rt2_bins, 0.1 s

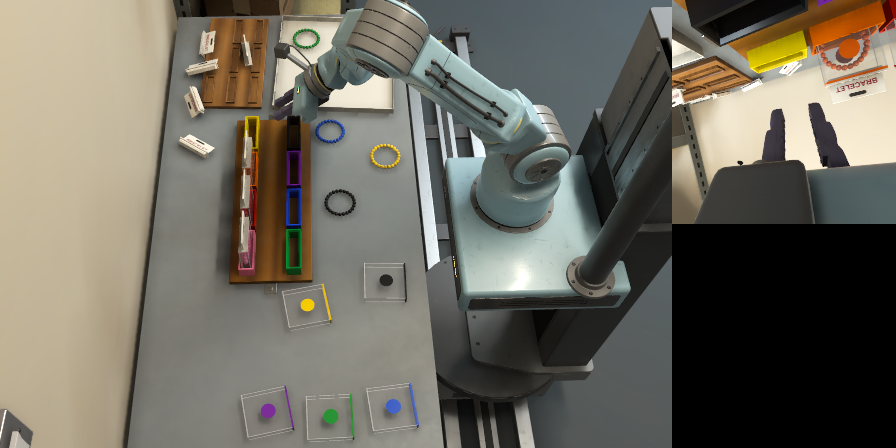R 522 -179 125, 77 1 -64, 5 100 7, 25. Base. Camera 442 833 1281, -2 -53 -85, -100 3 0

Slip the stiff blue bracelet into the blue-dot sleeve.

0 117 121 120 129 154 125 165 128 128 128
